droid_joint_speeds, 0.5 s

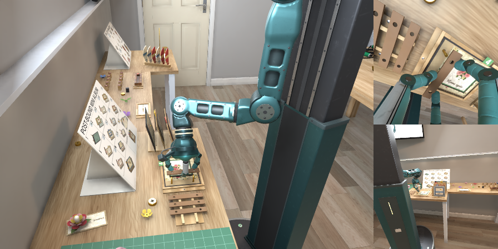R joints 38 -7 95 33 -101 71, 294 -110 52, -2 -8 -100, -28 -96 9, 51, tips 0 -6 152, 41 24 153, -42 24 153. Torso joints 806. Base. Camera 607 582 709, -36 -78 -52, -91 42 1

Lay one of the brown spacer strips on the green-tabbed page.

[-0.08, -0.01, -0.05, 0.02, 0.11, 0.04, 0.67, 0.000, 0.000, 0.000, 0.000, 0.000, 0.000, 0.000, 0.000, 0.000, 0.000, 0.000, 0.000, 0.000]
